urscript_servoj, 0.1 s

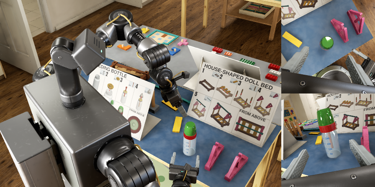R joints 1 28 -49 106 10 -2 -162, 461 -71 108, 75 66 -6, 66 -75 0, 90. L joints 103 15 -101 115 -70 -16 -18, 522 31 292, 38 -18 -91, -45 -89 -1, 81. Torso joints 795. Base. Camera -191 -753 1197, 43 66 -61, 81 -58 -6
servoj([0.0158, 0.4868, -0.8612, 1.8492, 0.1670, -0.0416, -2.8208]) # right
rq_move(47) # right
servoj([1.7940, 0.2693, -1.7646, 2.0065, -1.2181, -0.2782, -0.3122]) # left
rq_move(66) # left
set_torso([0.795])
set_base([0.000, 0.000, 0.0000])

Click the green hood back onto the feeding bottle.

servoj([0.0167, 0.4849, -0.8614, 1.8416, 0.1674, -0.0330, -2.8207]) # right
servoj([1.8236, 0.2675, -1.7796, 2.0116, -1.2038, -0.2534, -0.3018]) # left
set_torso([0.796])
set_base([0.000, 0.000, 0.0002])
